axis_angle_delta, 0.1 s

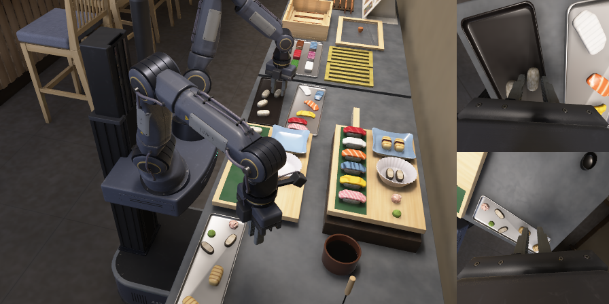R 412 -460 1031, 1 0 -100, 64 -77 1, 16. L 343 399 875, 1 0 -100, 96 -27 1, 32. Base. Camera 477 -1025 1753, -17 74 -65, 97 25 2

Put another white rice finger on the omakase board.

right position: 0.0 0.0 0.0
left position: 0.0 0.1 0.0; gripper: 1.9
